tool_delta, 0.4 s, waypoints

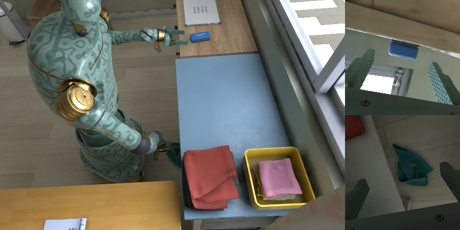R -120 1325 589, 21 98 -3, -98 21 1, 105. L 11 863 1084, 94 28 18, -19 1 98, 79. Base. Camera 1695, -5 83 55, 100 6 0

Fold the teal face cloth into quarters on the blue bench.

R500500500 L500499558500500500500 B500500500
